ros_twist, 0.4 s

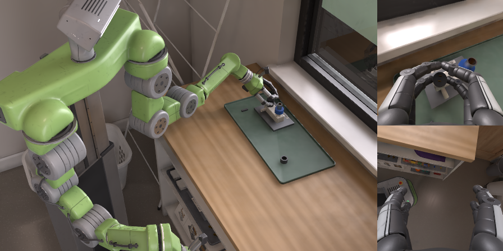R 490 -134 138, 26 34 -90, 93 -34 14, 126, tips 18 -74 147, 18 74 147, -18 74 147, -18 -74 147. L 270 750 84, 62 38 -69, 52 -85 0, 0, tips 18 8 142, 18 -4 140, -18 -20 146, -18 19 146. Base. Camera 918 -756 1391, -44 60 -67, 83 56 -4

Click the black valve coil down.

right_twist: {linear: {x: 0.000, y: 0.000, z: 0.000}, angular: {x: 0.00, y: 0.00, z: 0.00}}
right_gripper: {position: 0.126}
right_thumb: {thumb_x: 0.000, thumb_y: 0.000, thumb_z: 0.000}
right_index: {index_x: 0.000, index_y: 0.000, index_z: 0.000}
right_middle: {middle_x: 0.000, middle_y: 0.000, middle_z: 0.000}
right_ring: {ring_x: 0.000, ring_y: 0.000, ring_z: 0.000}
left_twist: {linear: {x: 0.000, y: -0.001, z: 0.011}, angular: {x: 0.00, y: 0.00, z: 0.00}}
left_gripper: {position: 0.022}
left_thumb: {thumb_x: 0.000, thumb_y: 0.055, thumb_z: 0.029}
left_index: {index_x: 0.000, index_y: -0.080, index_z: 0.043}
left_middle: {middle_x: 0.000, middle_y: -0.081, middle_z: 0.045}
left_ring: {ring_x: 0.000, ring_y: 0.080, ring_z: 0.045}
cmd_vel: {linear: {x: 0.000, y: 0.000}, angular: {z: 0.000}}
